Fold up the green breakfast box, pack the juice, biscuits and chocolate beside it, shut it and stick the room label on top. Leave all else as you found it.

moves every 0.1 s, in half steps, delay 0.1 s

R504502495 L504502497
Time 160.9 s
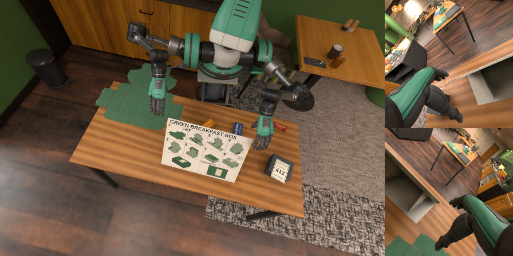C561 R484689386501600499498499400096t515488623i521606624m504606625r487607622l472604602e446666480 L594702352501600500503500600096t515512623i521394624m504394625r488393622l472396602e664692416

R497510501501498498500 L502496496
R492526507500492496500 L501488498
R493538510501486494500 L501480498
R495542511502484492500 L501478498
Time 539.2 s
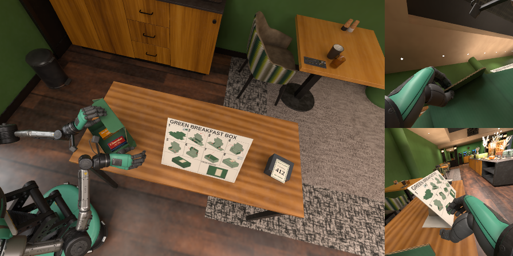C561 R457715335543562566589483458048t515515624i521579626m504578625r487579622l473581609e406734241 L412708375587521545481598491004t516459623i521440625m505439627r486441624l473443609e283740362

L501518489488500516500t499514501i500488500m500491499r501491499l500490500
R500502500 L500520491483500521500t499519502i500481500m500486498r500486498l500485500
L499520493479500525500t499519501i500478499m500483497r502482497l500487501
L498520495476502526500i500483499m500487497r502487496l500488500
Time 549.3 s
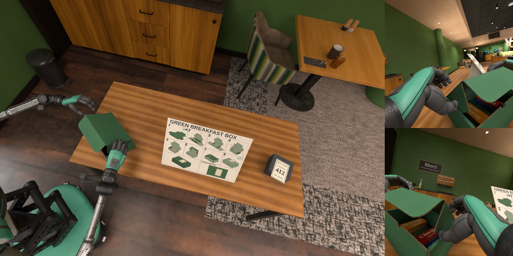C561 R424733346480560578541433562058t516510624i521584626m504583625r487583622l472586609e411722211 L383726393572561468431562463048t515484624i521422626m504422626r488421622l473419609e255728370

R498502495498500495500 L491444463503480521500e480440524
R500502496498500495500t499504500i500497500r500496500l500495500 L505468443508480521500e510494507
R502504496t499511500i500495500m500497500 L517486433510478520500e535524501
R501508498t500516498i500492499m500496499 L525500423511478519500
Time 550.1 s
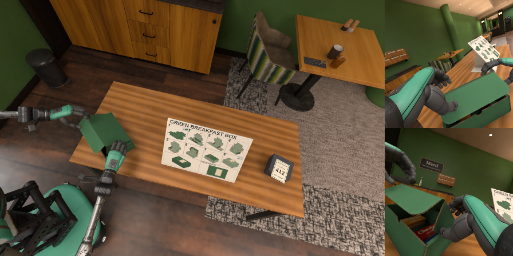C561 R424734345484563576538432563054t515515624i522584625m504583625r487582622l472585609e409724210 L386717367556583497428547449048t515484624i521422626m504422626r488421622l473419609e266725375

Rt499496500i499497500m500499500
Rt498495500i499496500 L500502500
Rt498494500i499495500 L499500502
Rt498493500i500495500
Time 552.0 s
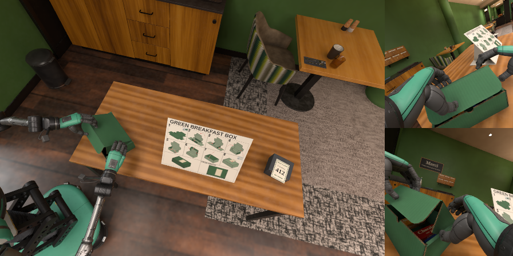C561 R424734345484563576538432563054t515512624i521580626m504582625r487583622l472585609e409724210 L393727365549587500426542447050t516486624i521422626m504421626r488421622l473419609e274729372

Rt498489500i500499500 L517524515500500500500
Ri500500499 L505530504505500494500t499497500
Ri501502500 L493534497507500490500e471514491
Rt498488500i501504500 L490536493506500492500t499496499
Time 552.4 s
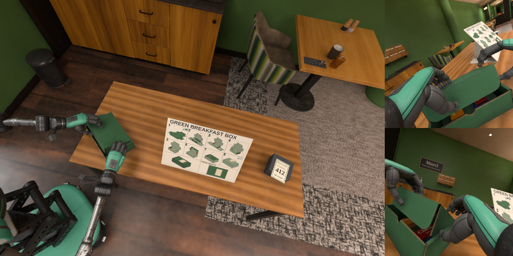C561 R424734345484563576538433563054t515512624i520579625m504583625r487583622l472585609e409724210 L396732367549587501426542448051t515487625i521422626m504421626r488421622l473419609e275730371

L494530495m500502499
Ri500502500 L496518498501500498500
Lt500495500i500502500m500502500l500505500
Rt498487499 Lt501491500i500504500m500503500
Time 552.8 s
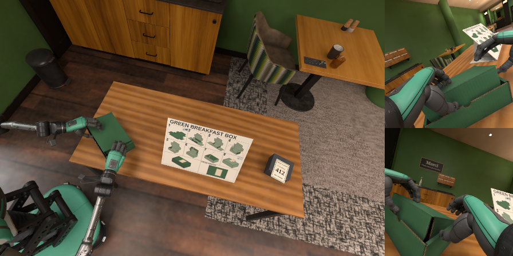C561 R424734345484563576538433563055t515512625i521582625m504583625r487583622l472585609e409724210 L394737366553585504428547449052t515487624i521422626m504419625r488420622l473419609e270732370

Ll500504500
R499510502 L500504500496498509500t500496500i500501500m500501500r500501500l500499500
L494506493490496522500t500501500i500498500m500500499r500501500l500497500
L490512489489496528500t500503500i500497500m500499500r500499500l500496500
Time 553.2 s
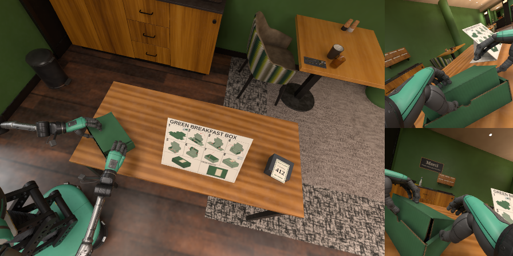C561 R424734345484563576538433563056t515512624i521583625m504583625r487583622l472585609e409724210 L394737366551586503427546449049t515485625i521424626m504419625r488420622l473424609e271732370

L490518489493496528500t500504500i500497500m500499500r500499500l500496500
L491522491498496523500t500504500i500497500m500499500r500499500l500496500
L493524492501496516500t500504500i500497500m500499500r500498500l500496500
L494526493503496512500t500508500i500490500m500494500r500492500l500490499
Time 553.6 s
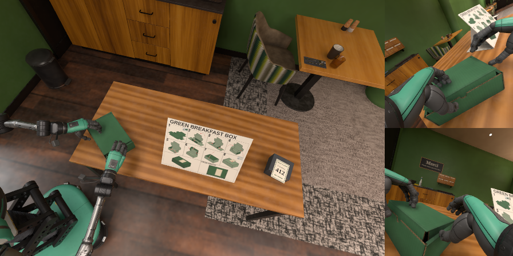C561 R424734345484563576538433564056t515512624i521583625m504583625r487583622l472585609e409724210 L391741364534594501422529444057t515489625i521420626m505414625r488417622l473418609e277731371

L494526493504496511500t500511500i500486500m499489500r500487499l500488498
L495520496503498508500m499490500r500490499
Lm499491500r500496500l500496499
Rt498487499 Lm499493500
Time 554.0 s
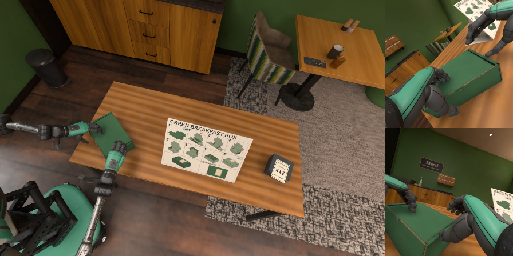C561 R424734345484563576538433564056t515512624i521583625m504583625r487583622l472585609e409724210 L390745362527596504421525444078t515499625i521407626m505406625r488405621l473406607e279731370

hold
hold
R503484495500500500500t500499500i500495500m500495500r500495500l500496500 L500480500m499499501
R510460485501502498500t500507500 L496454500m499500502
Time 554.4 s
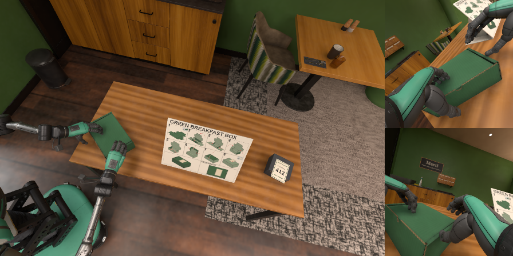C561 R424734345484563576538433564056t515511624i521583625m504583625r487583622l472585609e409724210 L390745362527596505421525444083t515501625i521406626m504400624r488405622l473406607e279732370

R536452471504508495500t501510500i500495500m500495500r500495500l500496500 L480436508498506499500m500504501e490472522
R561464460508512493500t501504500i500495500m500495500r500495500l500496500 L458440518499514497500m501506500e456464528
R579478456510514487500t500503500l500496500 L434454535500524496500e410458526
R590488454511516485500i500498500m500499500r500498500 L417470549500532496500e372446517
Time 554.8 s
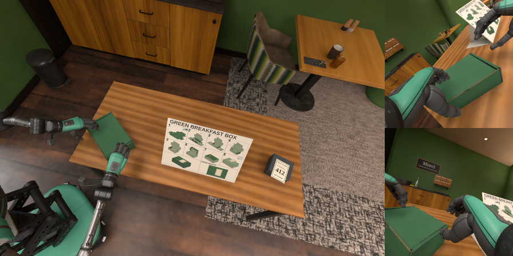C561 R432727339489561578539430560045t515516624i521577625m505577625r487577622l472580610e410719205 L385734364528596503419525447082t515501625i521406626m504403626r488405622l473406607e275727374

R596490453511518485500t501511499i500495499m500498499 L409476556501536494500m500501500e357428507
R596490453510520487500t500499500i500499500m499500500 L406478557501536494500e358408496
R593494454509518486500t500506499i500496499m500497499 L408480554500536496500
R592492455509518486500t499497500i500502500m500500501 L412478554500536496500
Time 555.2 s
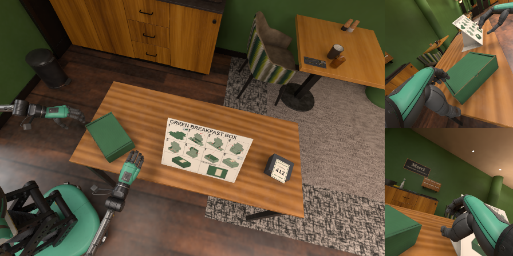C561 R452724329506554584538421548036t516522624i521572625m504574625r487575622l472577609e413706199 L366729375531595496409528469081t515501625i521406626m504406625r488405622l473406607e247712376

R582492459510516489500 L423482550501532494500
R569496466509514491500t500497501 L433484543501526494500
R562496472507512490500 L442486539500522496500
R540498481 L463488527499514497500
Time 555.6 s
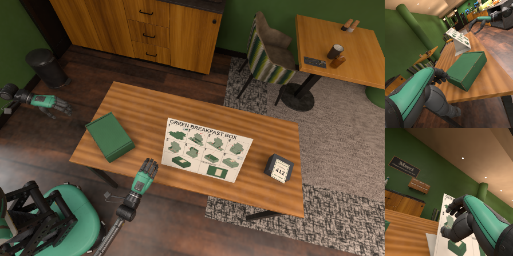C561 R469722321519548585536416539039t515520624i521573625m504574626r487575622l472577609e413704199 L351725384533594490406532489081t515501625i521406626m504406625r488405622l473406607e229686371

hold
R503498499500502500500 L497500501
hold
hold
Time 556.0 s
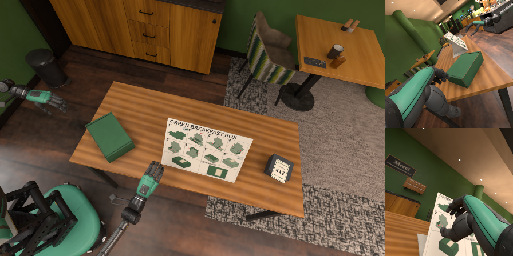C561 R476721318525545586535413536040t515519624i521574625m504574626r487575622l472577609e413705199 L344723389534593487406534496081t515501625i521406626m504406625r488405622l473406607e227679369

hold
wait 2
L499500497
hold
hold
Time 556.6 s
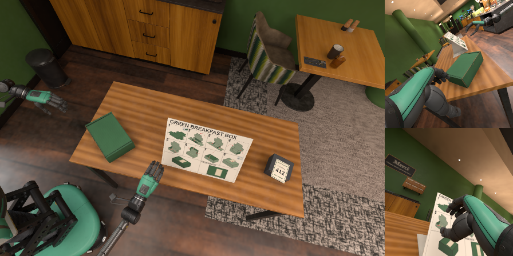C561 R476721318525545586535413536040t515519624i521574625m504574626r487575622l472577609e413705199 L344724389534593487406534496081t515501625i521406626m504406625r488405622l473406607e227679369

hold
B500499500
B501496501
R500500500 B503490502
B505483503
B507477504
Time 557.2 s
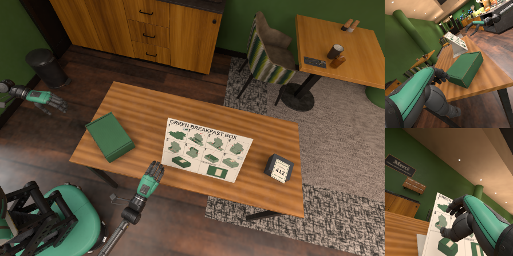C561 R477721318525545586535413536040t515519624i521574625m504574626r487575622l472577609e415705199 L345724388534593487406534496081t515501625i521406626m504406625r488405622l473406607e228679367

B509472506
B511467507
B512462507
B513458508
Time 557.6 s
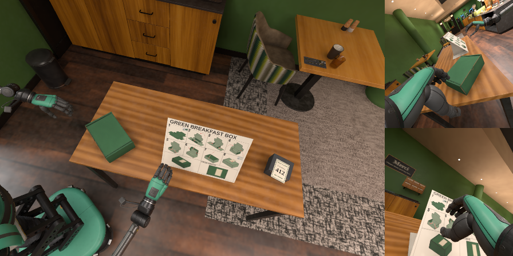C561 R487721315523545586535413536040t515519624i521574625m504574626r487575622l472577609e427705195 L354724383534593487406534494081t515501625i521406626m504406625r488405622l473406607e237679360

B515453509
B516448510
B517444511
B518442512
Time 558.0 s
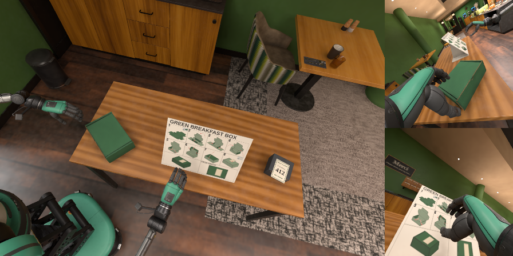C561 R502721311521545587534413537040t515519624i521574625m504574626r487575622l472577609e447705188 L367724376535593488406534492081t515501625i521406626m504406625r488405622l473406607e253679349

B520439513
B521436513
B521433513
B521432513
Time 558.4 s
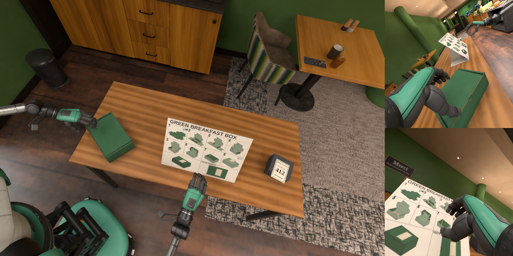C561 R527721305518545587532413538040t515519624i521574625m504574626r487575622l472577609e475705181 L390724364535593490407534488081t515501625i521406626m504406625r488405622l473406607e275679334

B522431514
B522430514
B522430514
B522430513
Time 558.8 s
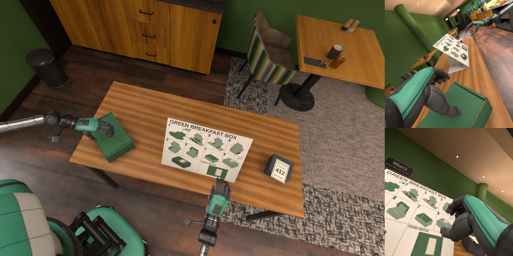C561 R553721299514545588531413540040t515519624i521574625m504574626r487575622l472577609e506705173 L414723353535593491407534484081t515501625i521406626m504406625r488405622l473406607e300679318

B522431513
B522432514
B521434514
B520436513
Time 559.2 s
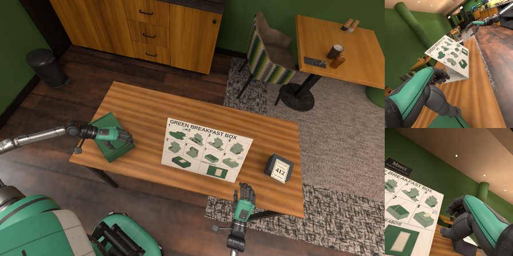C561 R580721295510545589529413541040t515519624i521574625m504574626r487575622l472577609e538705167 L438723343536593493408534481081t515501625i521406626m504406625r488405622l473406607e326679303

B519439512
B519442511
B517445510
B516449510
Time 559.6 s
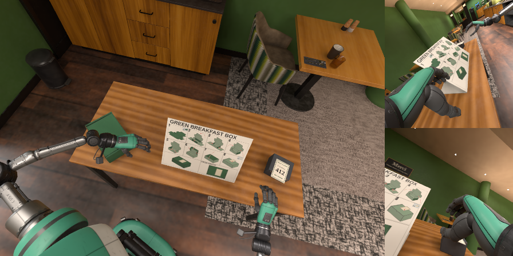C561 R604721292507545589527413542040t515519624i521574625m504574626r487575622l472577609e566705163 L460723335536593494409534477081t515501625i521406626m504406625r488405622l473406607e349679291

B514454509
B513459508
B512463507
B510468507
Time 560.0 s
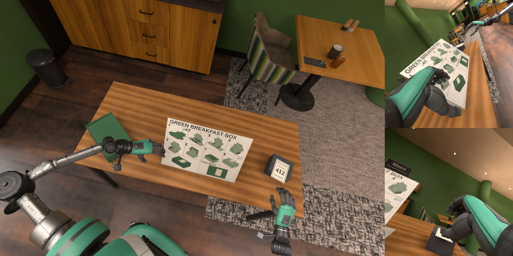C561 R622721291505545589526414543040t515519624i521574625m504574626r487575622l472577609e588705160 L477723329536593495409533475081t515501625i521406626m504406625r488405622l473406607e367679282

B508473506
B506479504
B505485503
B503491502
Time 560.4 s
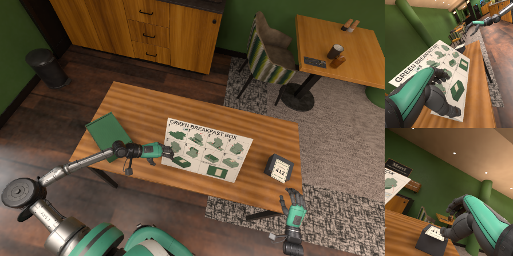C561 R632722290503545589526414543040t515519624i521574625m504574626r487575622l472577609e600705159 L487724326536593495410533473081t515501625i521406626m504406625r488405622l473406607e378679277

hold
hold
hold
hold
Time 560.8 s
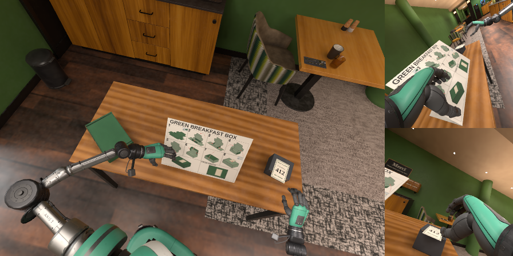C561 R634721290503545589525414543040t515519624i521574625m504574626r487575622l472577609e603705159 L489724326536593496410534473081t515501625i521406626m504406625r488405622l473406607e380679277

hold
hold
hold
hold
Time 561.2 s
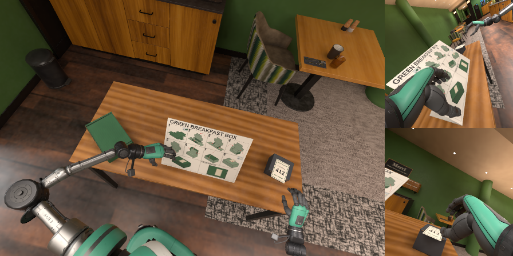C561 R634721290503545589525414543040t515519624i521574625m504574626r487575622l472577609e603705159 L489724326536593496410534473081t515501625i521406626m504406625r488405622l473406607e380679277

R495534520
R492568540500498500500
R492580549500496500500
R496570547
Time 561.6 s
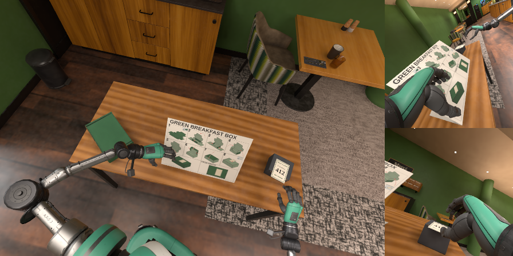C561 R633731296502545589525413543040t515519624i521574625m504574626r487575622l472577609e602710164 L489724325536593496410534473081t515501625i521406626m504406625r488405622l473406607e380679277

R504558544
R512544539
R517526535
R517512530
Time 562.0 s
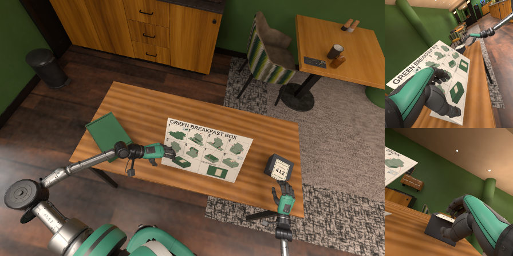C561 R634742305501545589525413544040t515519624i521574625m504574626r487575622l472577609e601717177 L489724326536593496410534473081t515501625i521406626m504406625r488405622l473406607e380679277

R516504527
R513500524
R512500521
R513498519500500500500
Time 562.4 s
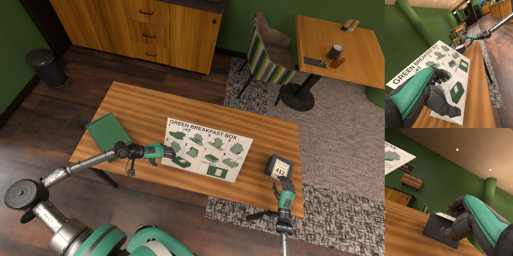C561 R638743311501545589525413543040t515519624i521574625m504574626r487575622l472577609e600718185 L489724326536593496410534473081t515501625i521406626m504406625r488405622l473406607e380679277

R507500512
hold
hold
hold
hold
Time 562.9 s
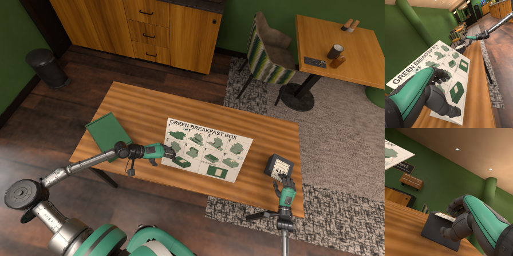C561 R639743313501545589525413544040t515519624i521574625m504574626r487575622l472577610e599718189 L489724326536593496410534473081t515501625i521406626m504406625r488405622l473406607e380679277

Rt500503500i500498501m500496500r500497500l500498500
Rt500506500i500496501m500494500r500495500l500496500
Ri500496500m500494499r500495500
Rt500505500i500493500m500494500r500495500l500496500
Rt500504500i500494500m500494500r500495500l500495500
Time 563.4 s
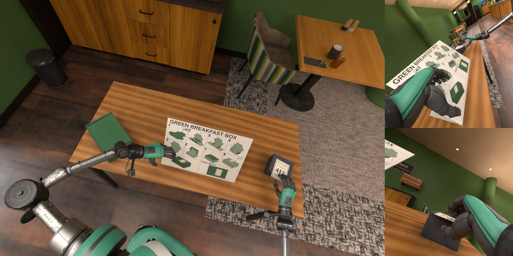C561 R639743313501545589525413544031t515524624i521570626m504569626r487571622l472574609e599718189 L489724326536593496410534473081t515501625i521406626m504406625r488405622l473406607e380679277

Rt500504500i500494500m500495500r500495500
Rt500504500i500493500m500494500r500495500l500495500
Rt500505500i500494500m500494500r500495500l500495500
Rt500504500i500494500m500494500r500495500l500494500
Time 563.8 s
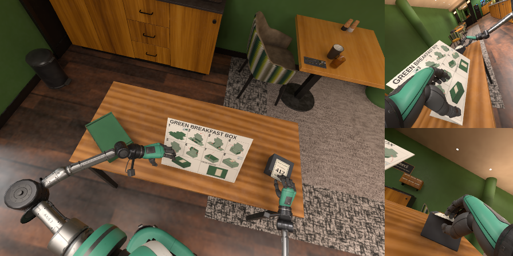C561 R639743313501545589525413544019t515529625i521563626m504562626r487564622l472569610e599718189 L489724326536593496410534473081t515501625i521406626m504406625r488405622l473406607e380679277

Rt500505500i500493499m500499499r500495500l500494500
Rt500505500i500493500r500497500l500494500
Rt500505500i500494500r500500499l500494500
Rt500505500i500499500r500500499l501494500
